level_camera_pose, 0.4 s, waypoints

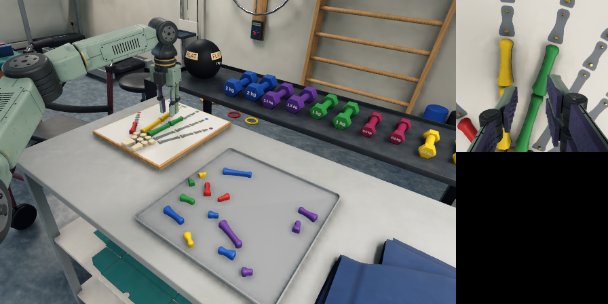R -180 435 902, 0 100 1, 94 0 -35, 30. Base. Camera 511, 3 55 83, 100 -5 0
R455609475500600501594500465030 B500500500

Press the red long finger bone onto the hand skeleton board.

R471606442500600500599500484030
